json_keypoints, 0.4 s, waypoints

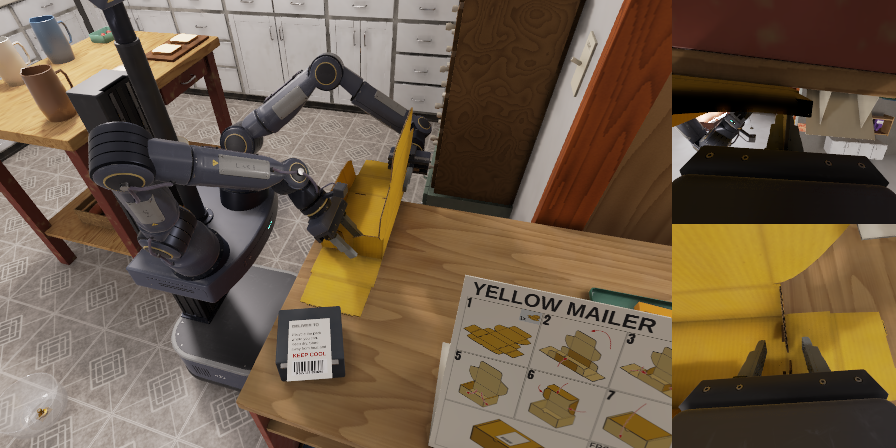R 502 -114 38, 63 0 -78, -1 -100 -1, 50. L 578 107 50, -1 -99 -16, 100 -1 -2, 3. Base. Camera 668 -711 710, -23 68 -70, 96 28 -5
{"right": {"points": [427.0, -114.7, 131.0, 502.6, -79.3, 37.8, 502.2, -149.7, 37.3]}, "left": {"points": [579.9, 225.9, 69.7, 589.5, 107.4, 50.1, 567.0, 107.6, 50.5]}, "base": [0.0, 0.0, 0.000]}

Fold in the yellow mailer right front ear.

{"right": {"points": [445.0, -115.1, 122.6, 522.0, -99.8, 30.5, 521.8, -130.2, 30.3]}, "left": {"points": [579.8, 226.0, 67.3, 588.3, 107.5, 48.2, 568.3, 107.6, 48.6]}, "base": [0.0, 0.1, 0.000]}
